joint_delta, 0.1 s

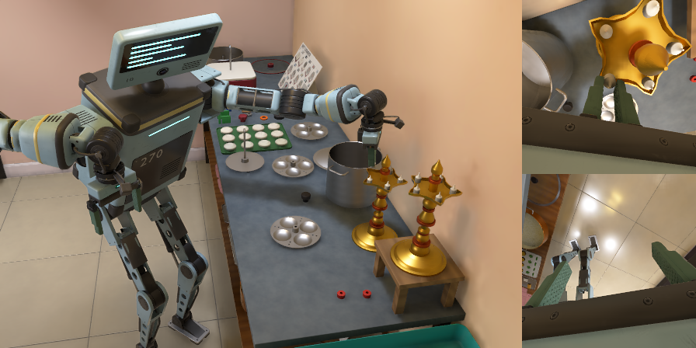R joints 16 122 21 118 123 -85 35, 373 -374 383, 0 0 -100, 0 -100 0, 110. L joints 108 30 -50 42 -126 105 24, 670 413 295, 10 5 -99, 36 -93 -1, 15. Torso joints 437. Base. Camera 1300 -945 1169, -53 65 -54, 78 63 0

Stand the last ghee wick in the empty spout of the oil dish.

R499500500500500500500500 L492503501509501497505498 B500500500
